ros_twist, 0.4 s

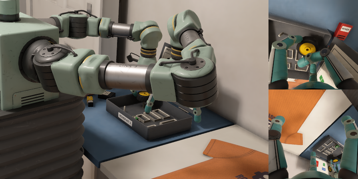R 359 -351 981, 0 0 -100, 0 100 0, 142, tips 0 -82 147, 71 41 147, -71 41 147. L 601 26 847, 1 1 -100, 79 61 1, 55, tips 0 -28 102, 33 -20 147, -34 -20 147. Base. Camera -532 -1134 1494, 63 68 -37, 75 -66 6

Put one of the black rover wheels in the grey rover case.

right_twist: {linear: {x: 0.000, y: 0.000, z: 0.000}, angular: {x: 0.00, y: 0.00, z: 0.00}}
right_gripper: {position: 0.142}
right_thumb: {thumb_x: 0.000, thumb_y: 0.000, thumb_z: 0.000}
right_index: {index_x: 0.000, index_y: 0.000, index_z: 0.000}
right_middle: {middle_x: 0.000, middle_y: 0.000, middle_z: 0.000}
left_twist: {linear: {x: -0.002, y: 0.002, z: -0.063}, angular: {x: 0.00, y: 0.00, z: 0.00}}
left_gripper: {position: 0.040}
left_thumb: {thumb_x: 0.000, thumb_y: 0.000, thumb_z: 0.000}
left_index: {index_x: 0.000, index_y: 0.000, index_z: 0.000}
left_middle: {middle_x: 0.000, middle_y: 0.000, middle_z: 0.000}
cmd_vel: {linear: {x: 0.000, y: 0.000}, angular: {z: 0.000}}
